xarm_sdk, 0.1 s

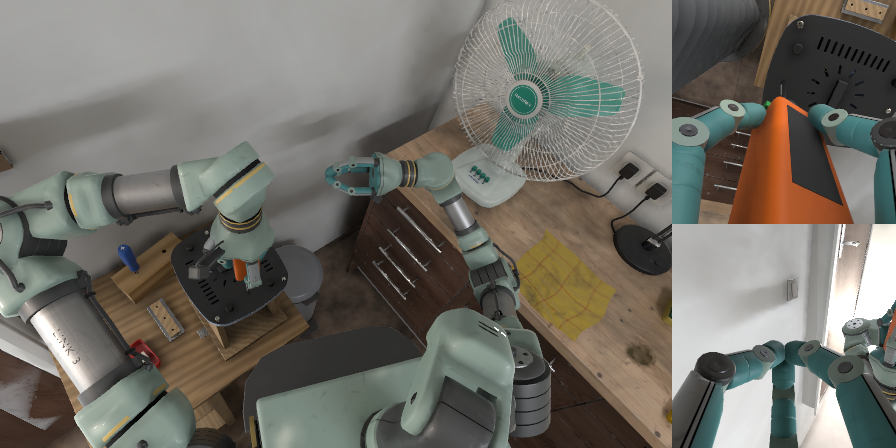R 539 -92 415, 16 99 -3, -85 15 50, 0, tips 0 -7 147, 6 5 148, -7 4 147. L 349 118 436, 0 1 -100, 33 94 1, 39, tips 0 29 146, 23 -10 146, -23 -17 146. Base. Camera 27 130 1066, 50 -25 -83, -26 -96 13
right.set_servo_cartesian([539.0, -92.0, 415.2, 93.5, 59.9, 174.0])
right.set_gripper_position(0)
right.move_thumb(0.0, -7.1, 146.7)
right.move_index(5.6, 4.6, 147.9)
right.move_middle(-7.4, 3.8, 146.7)
left.set_servo_cartesian([348.6, 118.4, 436.5, 179.5, -0.2, 160.6])
left.set_gripper_position(234)
left.move_thumb(0.0, 29.0, 145.7)
left.move_index(23.1, -10.0, 145.8)
left.move_middle(-22.8, -17.2, 145.9)
base.move(0.0, 0.0, 0.0)

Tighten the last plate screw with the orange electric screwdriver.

right.set_servo_cartesian([538.5, -90.3, 415.6, 93.8, 59.9, 174.2])
right.move_thumb(0.0, -3.5, 145.0)
right.move_index(-1.1, 1.5, 144.6)
right.move_middle(-3.2, 1.8, 144.6)
left.set_servo_cartesian([323.1, 180.4, 427.2, 179.4, -0.8, 156.6])
left.set_gripper_position(146)
left.move_thumb(0.0, 2.3, 133.3)
left.move_index(-8.7, 6.2, 124.8)
left.move_middle(8.5, 3.6, 124.9)
